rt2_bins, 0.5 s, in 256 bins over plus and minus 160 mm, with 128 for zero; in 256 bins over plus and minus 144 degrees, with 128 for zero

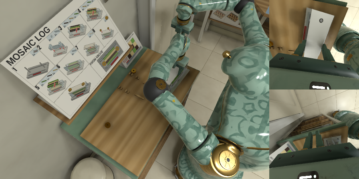R 505 -332 142, 0 -1 -100, -100 9 0, 12. L 437 -130 114, 1 0 -100, -100 9 -1, 53. Base. Camera 248 451 972, 32 -38 -87, -84 -54 -7

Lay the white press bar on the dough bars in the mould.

0 128 128 128 128 128 128 227 128 128 115 128 128 128 152 128 128 128
